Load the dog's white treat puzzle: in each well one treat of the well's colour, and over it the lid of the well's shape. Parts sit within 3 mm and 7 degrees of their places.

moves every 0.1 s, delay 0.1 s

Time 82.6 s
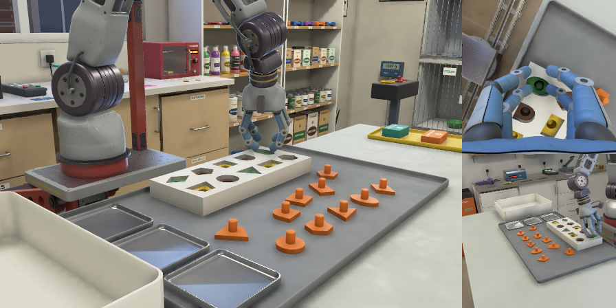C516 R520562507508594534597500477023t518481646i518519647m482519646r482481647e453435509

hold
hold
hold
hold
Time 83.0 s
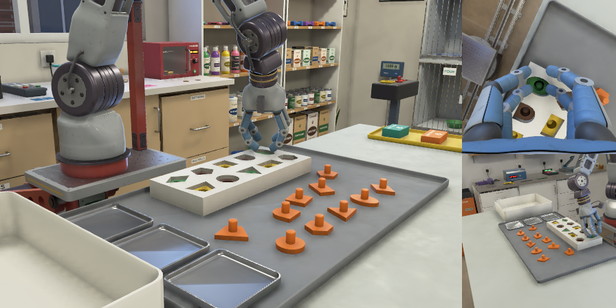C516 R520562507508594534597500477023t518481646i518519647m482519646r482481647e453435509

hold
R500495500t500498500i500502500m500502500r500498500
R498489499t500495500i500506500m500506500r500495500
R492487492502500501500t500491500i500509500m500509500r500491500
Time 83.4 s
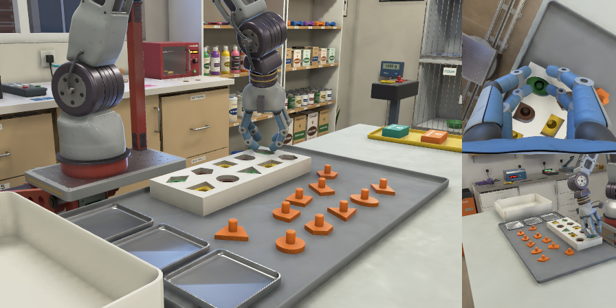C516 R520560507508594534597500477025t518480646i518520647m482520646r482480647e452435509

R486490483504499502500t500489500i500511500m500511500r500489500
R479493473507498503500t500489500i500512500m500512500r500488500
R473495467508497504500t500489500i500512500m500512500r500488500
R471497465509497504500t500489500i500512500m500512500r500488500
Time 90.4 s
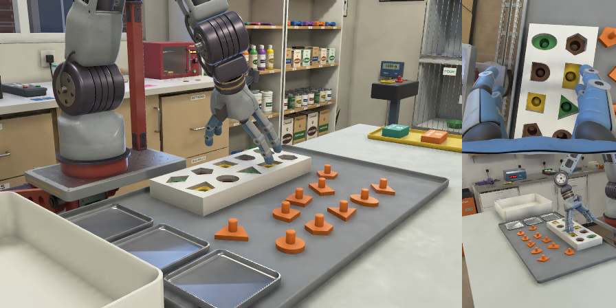C516 R507558487517587546584512447126t518426647i518574647m482574647r482427647e446435499

hold
hold
hold
R498497489499500498500
R496494476498501496500
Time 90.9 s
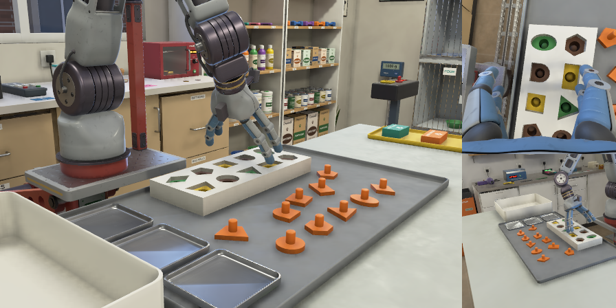C516 R506558486518587545584510447126t518426647i518574647m482574647r482427647e445435498

R494492462496501493500
R493492454494501491500
R492496451493501490500
R492503456493502491500
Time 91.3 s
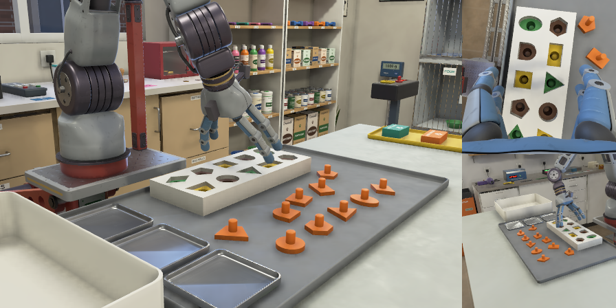C516 R504555468529587539583496445126t518426647i518574647m482574647r482427647e441434494

R494513471495501494500
R497520487497501497500
R499519497
R499513500
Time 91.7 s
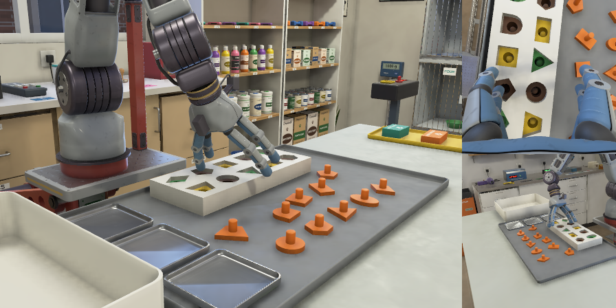C516 R503562460535587535582489444126t518426647i518574647m482574647r482427647e442437488

R500507500
R501503499
R502502498
R502501498
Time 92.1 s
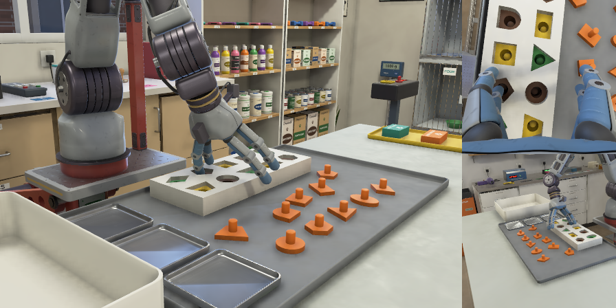C516 R503563459535587534582489444126t518426647i518574647m482574647r482425646e443437487

R502501498r500501500
R502500498
R502498499
R501494500r500503501
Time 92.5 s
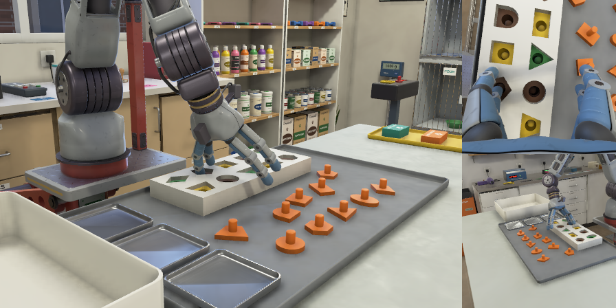C516 R503563459535587534582490444126t518426647i518574647m482574647r482425646e443438487

R501490501
R501489504500500499500
R502491515r500500501
R502494525r500499500
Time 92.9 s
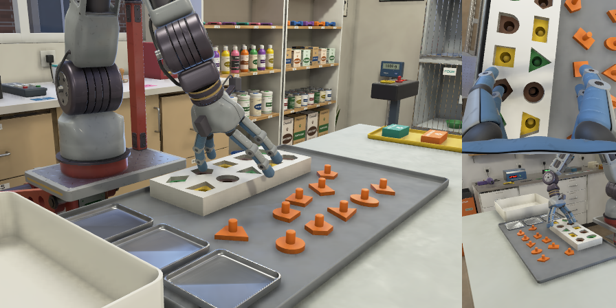C516 R504559461535587534582489444126t518426647i518574647m482574647r482426647e441436490

R502497526
R502499520
R501500511
R501500504
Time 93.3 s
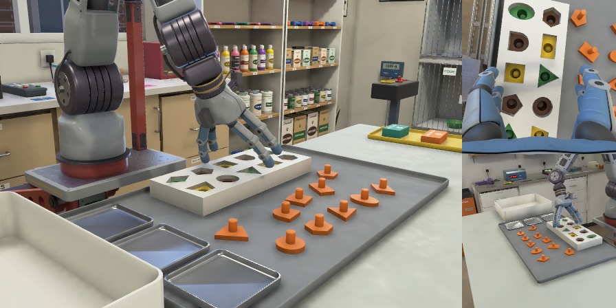C516 R505558470535587534582489444126t518426647i518574647m482574647r482426647e440434495

hold
hold
R498500489500496500500
R496501479500492500500
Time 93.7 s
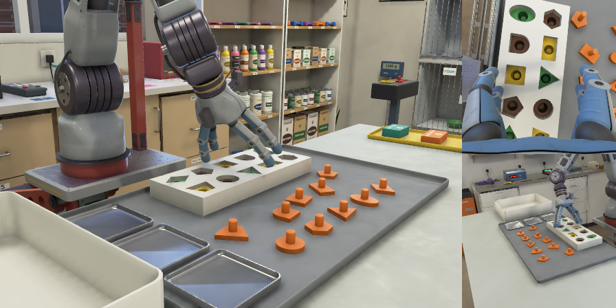C516 R505558469535587535583489446126t518426647i518574647m482574647r482426647e441434494

R496506478500492500500
R498510486500495500500
R499512493
R500510497500499500500
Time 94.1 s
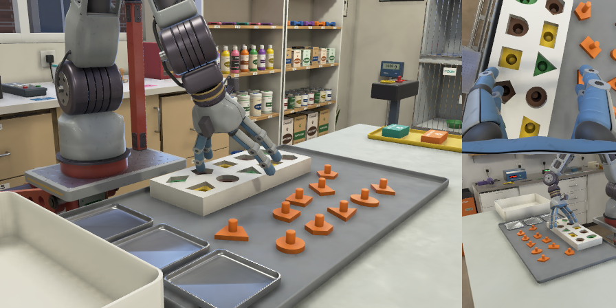C516 R503562462532587538587489452126t518426647i518574647m482574647r482426647e444437488

R500506499
R501503499
R501501498
R502501497
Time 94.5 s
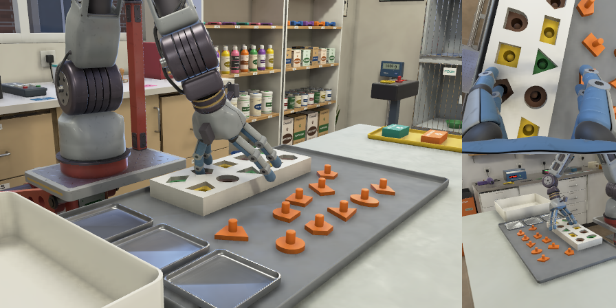C516 R504563461532587538587489453126t518426647i518574647m482574647r482425646e445438486

R502501497
R502501497r500502501
R501500498r500503501
R501499498
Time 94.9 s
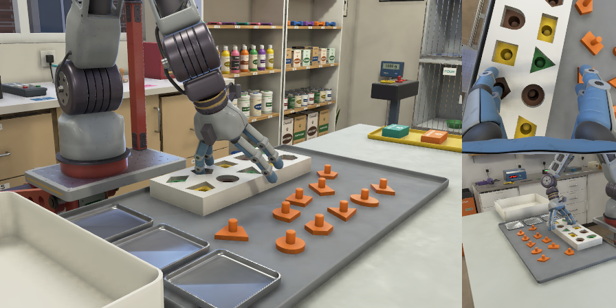C516 R504563460531587538587489453126t518426647i518574647m482574647r482424646e445439485

R501497499r500504501
R500495500
R500490505
R499487512r500499500
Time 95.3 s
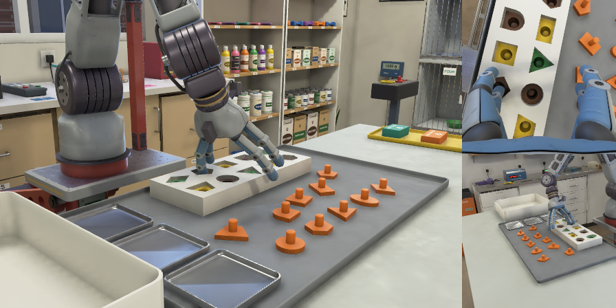C516 R504561460532587538587489453126t518426647i518574647m482574647r482428647e444438487

R498490521
R497496526
R498499519
hold
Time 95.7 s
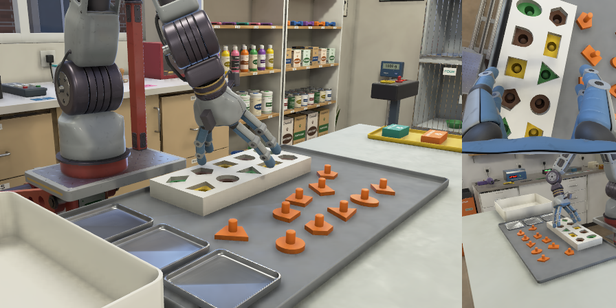C516 R503558469532587538587488453126t518426647i518574647m482574647r482426647e441435494

hold
hold
R492497499501500502500
R483494499502499504500
R472491498504499507500
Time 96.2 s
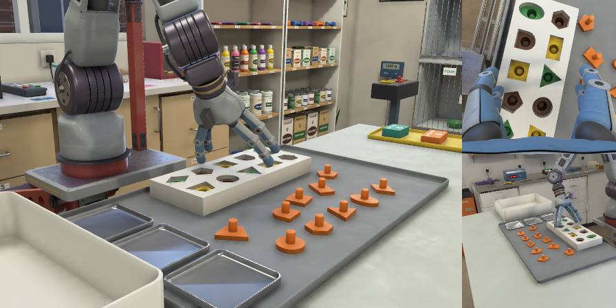C516 R501558469530587539588491453126t518426647i518574647m482574647r482426647e440434494

R464492496505499510500
R464498496506498511500
R470507497506498511500
R482514498504499508500
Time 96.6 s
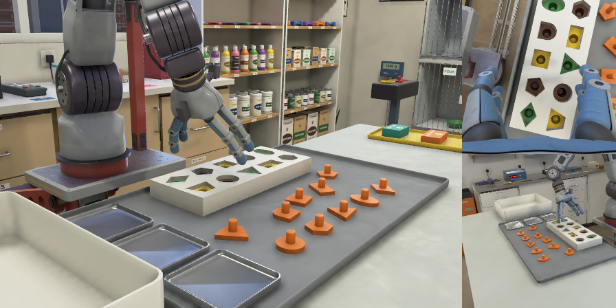C516 R487556468518587545589506454126t518426647i518574647m482574647r482426647e437434492

R492517499
R498516500
R500511500
R501506499
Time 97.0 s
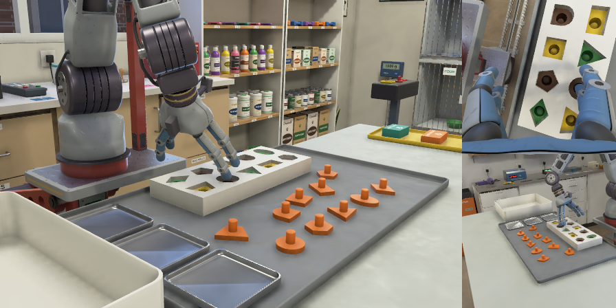C516 R484562468513587547589511455126t518426647i518574647m482574647r482426647e440436488

R501503499
R501501498
R501501498
R502501497
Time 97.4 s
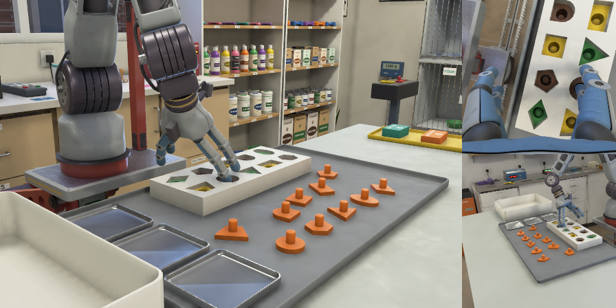C516 R484563467513587547589511455126t518426647i518574647m482574647r482426647e441437487

R502500498
R501497498
R501494500
R505489503
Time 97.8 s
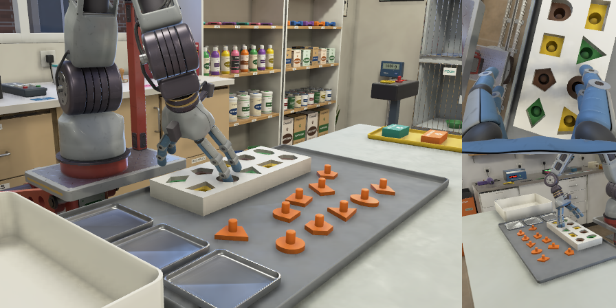C516 R484562466513587547589511455126t518426647i518574647m482574647r482426647e440437487

R510487506
R517490511
R522496514
R516499511
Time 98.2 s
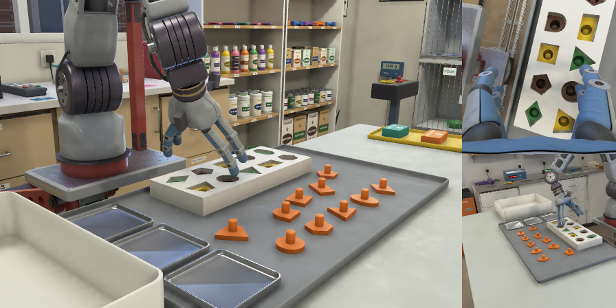C516 R490558469513587547589511455126t518426647i518574647m482574647r482426647e441435491

hold
hold
hold
R500497490500500499500
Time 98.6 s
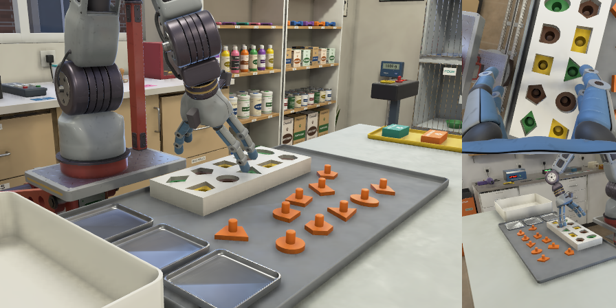C516 R492558471513587547589511455126t518426647i518574647m482574647r482426647e442436492

R500494479498500497500
R500492466496501493500
R499493459495501490500
R499499456494502489500
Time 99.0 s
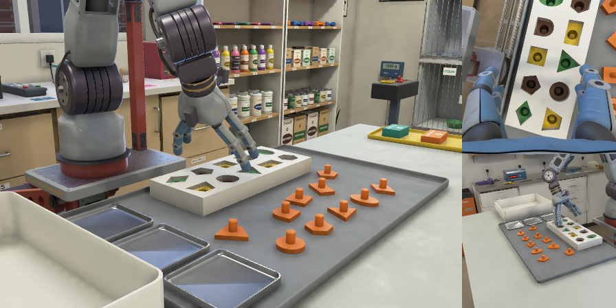C516 R493556461519588544589503454126t518426647i518574647m482574647r482426647e440436488

R499505462494502490500
R499513476496501493500
R499519489498500496500
R500518497
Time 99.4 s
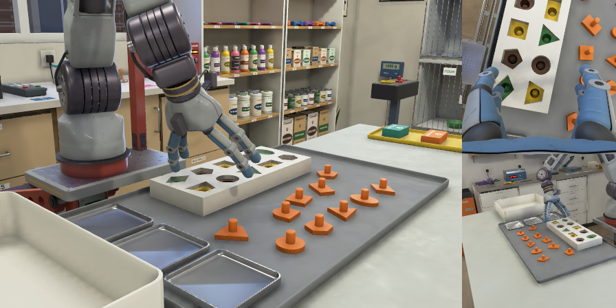C516 R493559448531587538588490453126t518426647i518574647m482574647r482426647e440439481

R500512500
R500506501
R500503502
R501502502
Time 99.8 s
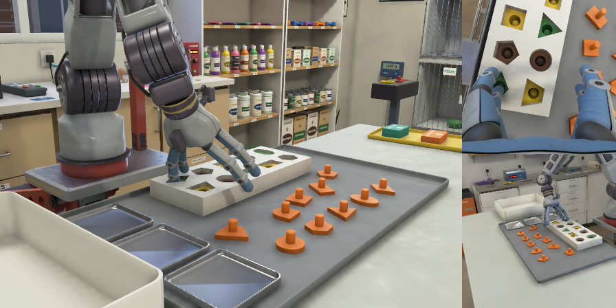C516 R493563447532587538587489453126t518426647i518574647m482574647r482426647e441440480

R501501503
R501501503
R501500504
R501497503
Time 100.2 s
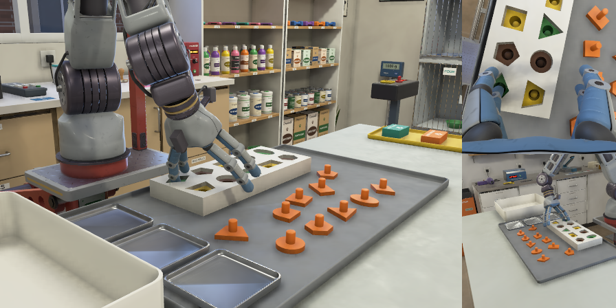C516 R493563448531587538588489453126t518426647i518574647m482574647r482426646e441440480

R500494502
R500490504
R499487509
R499490518
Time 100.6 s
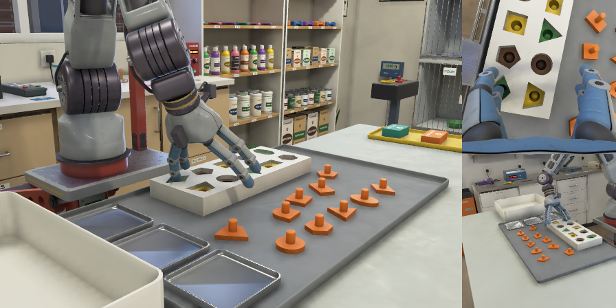C516 R493560450532587538588489453126t518426647i518574647m482574647r482426647e439438484

R498495522
R499499516
hold
hold
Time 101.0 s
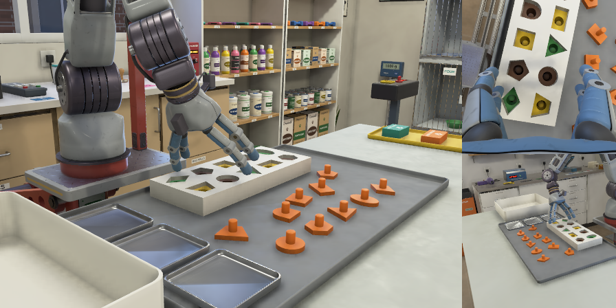C516 R492558457532587538588489453126t518426647i518574647m482574647r482426647e438436488

R500500500
R500500498500501500500
R499500488500504500500
R499501477500507500500
R499506477500507500500
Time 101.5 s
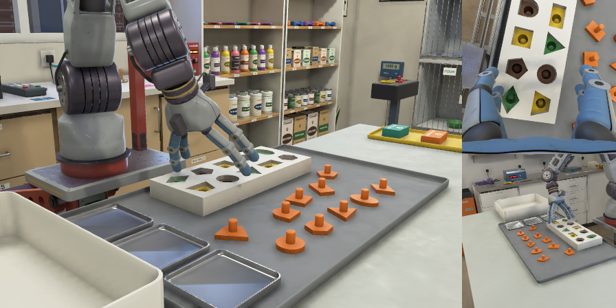C516 R492559452534587536585489449126t518426647i518574647m482574647r482426647e438436486

R499510484500505500500
R500511492500503500500
R500510497
R500506500
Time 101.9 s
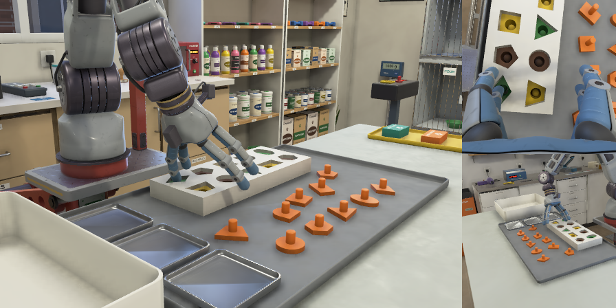C516 R492563448535587535582489444126t518426647i518574647m482574647r482426647e439439481

R500504499
hold
hold
R500501499
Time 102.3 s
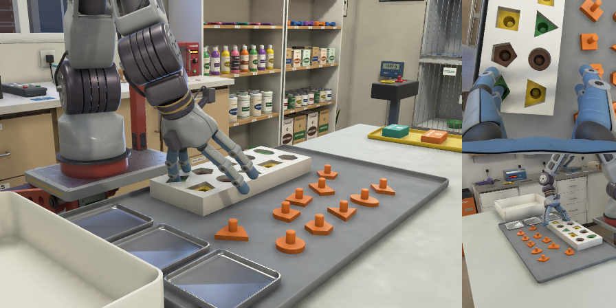C516 R492563447535587535582489444126t518426647i518574647m482574647r482426646e439439481

hold
R500501499
R500500499
R500497499
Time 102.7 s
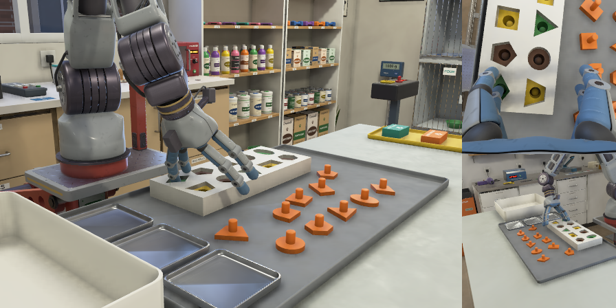C516 R492563447535587535582489444126t518426647i518574647m482574647r482426646e439439480

R500493500
R500490502
R500488506
R499491518
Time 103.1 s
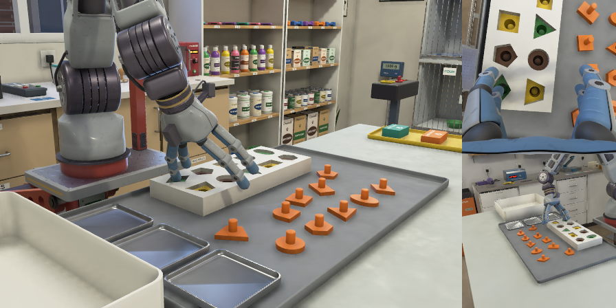C516 R492560448535587535582489444126t518426647i518574647m482574647r482426647e438437483

R499494528
R499498529
R499499522
R499500512
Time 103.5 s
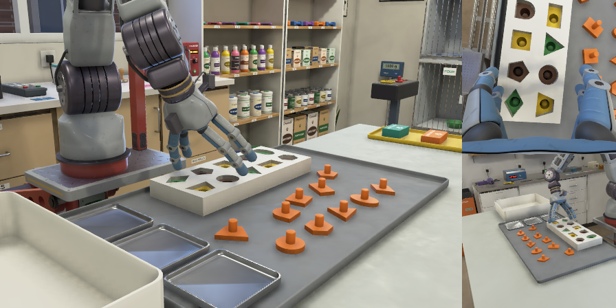C516 R492558458535587534582489444126t518426647i518574647m482574647r482426647e436434491

hold
hold
hold
R500500492
R500500483
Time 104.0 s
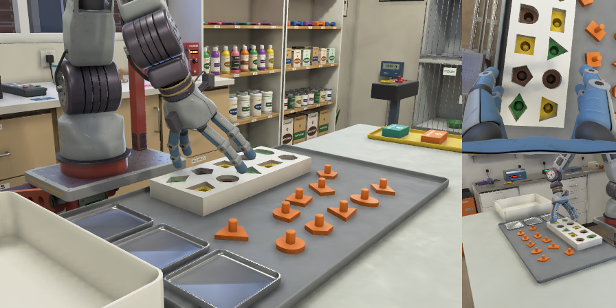C516 R492558459535587535582489444126t518426647i518574647m482574647r482426647e436434491

R500501472
R500502467
R500506474
R500510487
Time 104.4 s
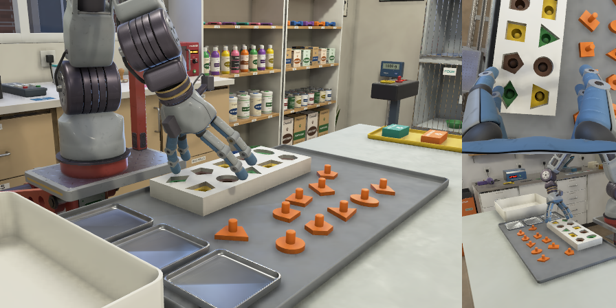C516 R492559448535587535582489444126t518426647i518574647m482574647r482426647e438438483

R500511496
R500509499
R500506500
R501504501
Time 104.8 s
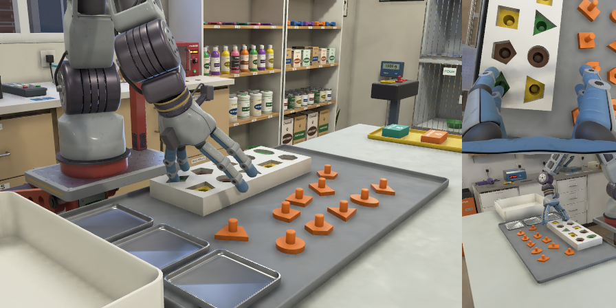C516 R492563446535587535582489444126t518426647i518574647m482574647r482426647e439439480

hold
hold
R501501501
R501501502
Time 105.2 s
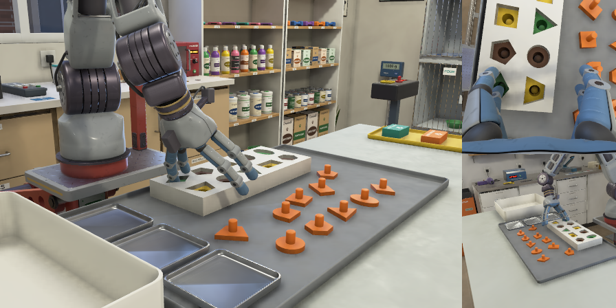C516 R492563446535587535582489444126t518426647i518574647m482574647r482426647e439439480

hold
R500500501
R500497501
R500493501
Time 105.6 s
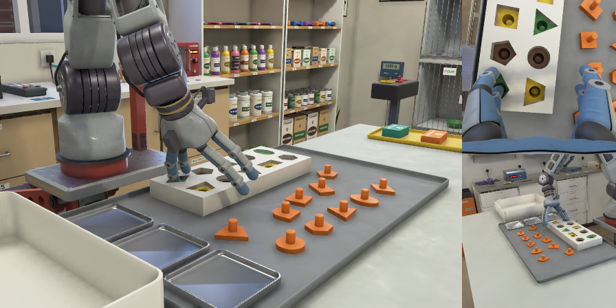C516 R492563447535587535582489444126t518426647i518574647m482574647r482426646e439439481

R500489502
R500488505
R500491517
R499495529
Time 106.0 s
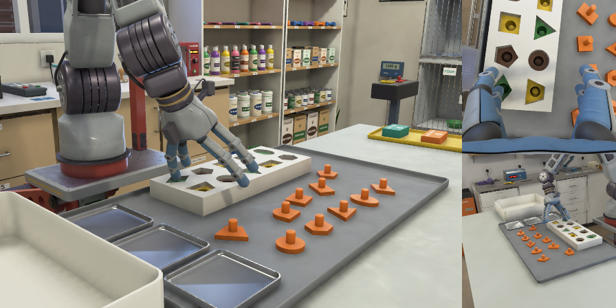C516 R492559448535587534582489444126t518426647i518574647m482574647r482426647e437437485

R499498530
R499499523
R499500512
hold
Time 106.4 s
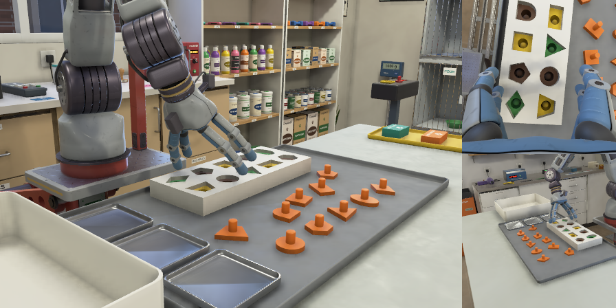C516 R492558459535587534582489444126t518426647i518574647m482574647r482426647e435434492

hold
hold
R501500499t500504500i500496500m500497500r500504500
R502500499t500507500i500493500m500493500r500507500
R503500499t500510500i500490500m500490500r500510500
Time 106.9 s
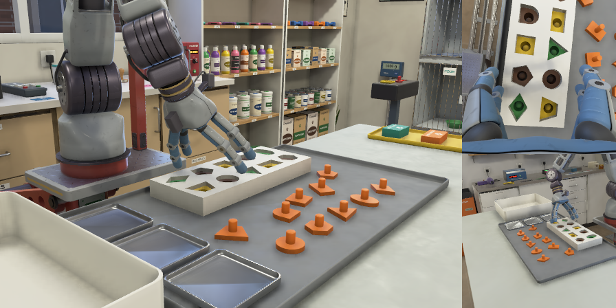C516 R492558459535587535582489444126t518428647i518572647m482572647r482428647e436434491

R505500498t500510499i500490499m500490499r500510499
R507500497t500509499i500490499m500490499r500510499
R509500496499500501500t500507500i500490500m500489500r500510500
R511499496t500506500i500490500m500489500r500511500
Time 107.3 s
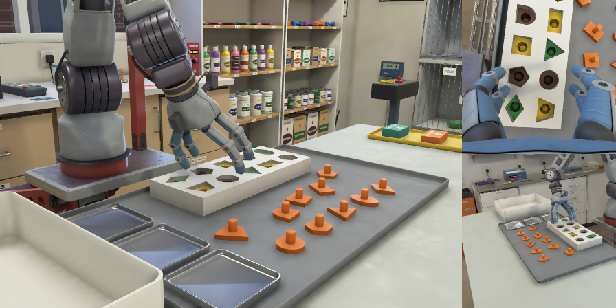C516 R494558458535587534582489444102t518441646i518559647m482559646r482441646e437435491

R512499496498500502500t500505500i500489500m500489500r500511500
R513499495496500504500t500506500i500489500m500488500r500512500
R515499494495500504500t500507500i500489500m500488500r500512500
R516499494496501504500t500508500i500489500m500488500r500512500
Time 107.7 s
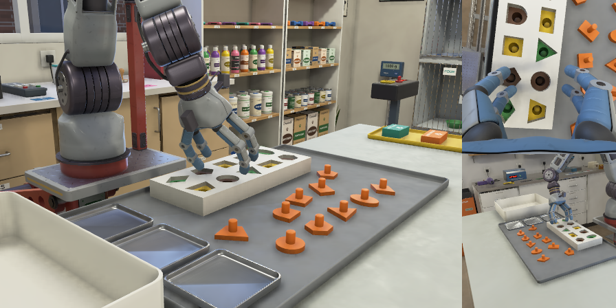C516 R499558456531590531583490445083t518448646i518546647m482546647r482454646e440435491

R516499494496501505500t500509500i500488500m500488500r500512500
R516499494495500505500t500509500i500488500m500488500r500512500
R516499494495500505500t500509500i500488500m500488500r500512500
R515498494495500504500t500509500i500488500m500488500r500512500
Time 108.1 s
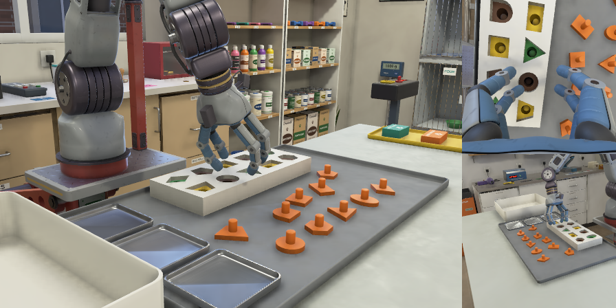C516 R506558454525594525583492445059t518458646i518533647m482532647r482468647e444436491

R515499495496501504500t500510500i500488500m500489500r500511500
R516499495496501505500t500510500i500494500m500495500r500505500
R516499494495500505500t500511500i500495500m500496500r500504500
R516498494495500505500t500511500
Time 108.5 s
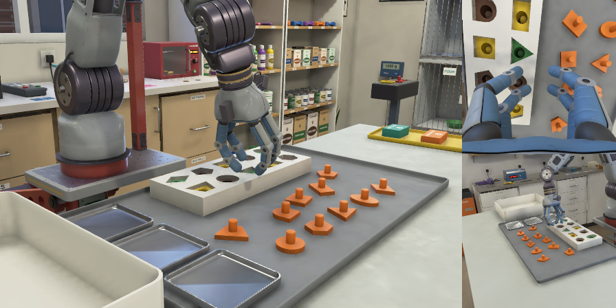C516 R512557451519596519583495445035t518470646i518522647m482521647r482479647e448438491

R515499494496500504500t500501500i500494499m500494499r500505499
R516499495496500504500t500501499i500494498m500494498r500506498
R515499495495500505500t500502500i500500499m500501500r500500501
R516500495495501505500t500502500i500500499m500501500r500501500
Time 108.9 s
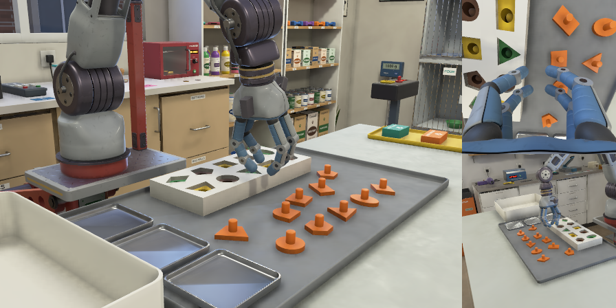C516 R518557449512598512583496445025t518476646i518516646m482516646r482484645e453440491

R516500494495501504500t500503500i500498500m500498500r500502500
R515502495496500504500t500500501i500502501m500502500r500498500
R513503496496500504500t500500501i500502501m500501500r500499500
R511504496496500504500t500502500i500503501m500503501r500497501
